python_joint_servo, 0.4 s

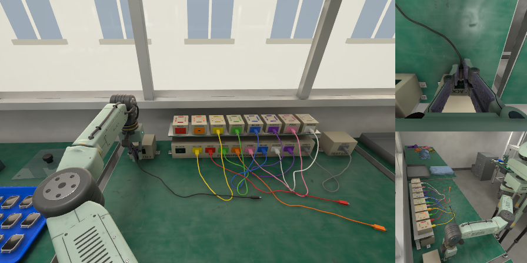R joints -66 94 85 55 -91 -93 -5, 764 418 59, 6 1 -100, -27 96 -1, 9. Torso joints 596. Base. Camera 242 22 567, 82 21 -54, 25 -97 0
arm.servo_j([-1.149, 1.647, 1.490, 0.955, -1.586, -1.621, -0.086])
arm.gripper.move(0.009)
torso.move(0.596)
base.move(0.000, 0.000, 0.000)

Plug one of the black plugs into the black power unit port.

arm.servo_j([-1.100, 1.646, 1.490, 0.872, -1.577, -1.620, -0.052])
arm.gripper.move(0.000)
